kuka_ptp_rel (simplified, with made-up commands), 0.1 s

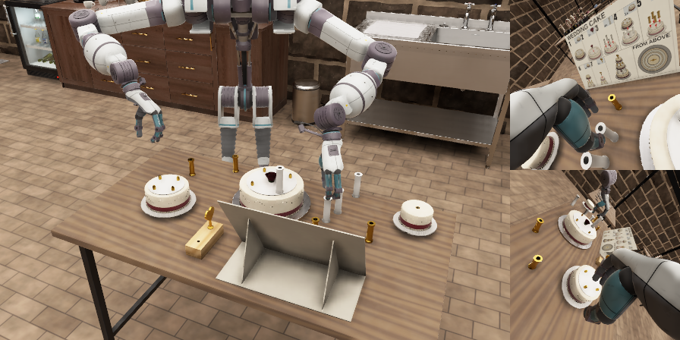R joints 68 79 -73 119 77 -40 -25, 573 -337 997, 24 -13 -96, 50 87 1, 62, tips 21 17 153, 30 98 154, 6 99 155. L joints 71 52 -76 89 41 -57 57, 789 332 897, -1 1 -100, -99 -15 1, 50, tips 21 -23 153, 30 -93 154, 6 -93 154. Torso joints 550. Base. Camera 2110 132 1750, -86 -3 -51, -3 100 -1

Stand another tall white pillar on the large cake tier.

R: GRIP(61.7)
L: PTP_REL {A1 -0.28, A2 -0.06, A3 -0.03, A4 -0.12, A5 -0.28, A6 0.26, A7 0.15}
L: GRIP(48.7)
L: SET_thumb({thumb_x -0.2, thumb_y -1.5, thumb_z 0.2})
L: SET_index({index_x 0.0, index_y 1.0, index_z 0.2})
L: SET_middle({middle_x 0.0, middle_y 1.5, middle_z 0.0})
